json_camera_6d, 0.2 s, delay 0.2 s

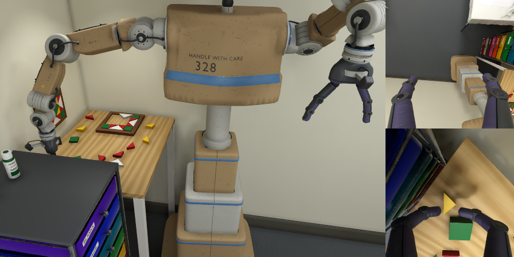R -563 157 1241, -2 85 53, -47 -48 74, 30, tips 0 -23 130, 0 23 131. L 359 -29 747, -3 85 53, -100 -3 1, 126, tips 0 75 146, 0 -74 147. Base. Camera 840, 3 -85 -53
{"right": {"position": [-0.563, 0.157, 1.241], "rotation": [-0.883, 0.231, -0.409, -0.469, -0.475, 0.744], "gripper": 0.030, "thumb": [0.000, -0.023, 0.130], "index": [0.000, 0.023, 0.131]}, "left": {"position": [0.359, -0.029, 0.747], "rotation": [-0.025, 0.530, -0.848, -0.999, -0.035, 0.007], "gripper": 0.126, "thumb": [0.000, 0.075, 0.146], "index": [0.000, -0.074, 0.147]}, "base": [0.000, 0.000, 0.000]}

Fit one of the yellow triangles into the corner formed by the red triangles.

{"right": {"position": [-0.563, 0.162, 1.245], "rotation": [-0.883, 0.231, -0.409, -0.469, -0.475, 0.744], "gripper": 0.030, "thumb": [0.000, -0.023, 0.130], "index": [0.000, 0.023, 0.131]}, "left": {"position": [0.359, -0.029, 0.747], "rotation": [-0.025, 0.530, -0.848, -0.999, -0.034, 0.008], "gripper": 0.126, "thumb": [0.000, 0.075, 0.146], "index": [0.000, -0.074, 0.147]}, "base": [0.000, 0.000, 0.000]}
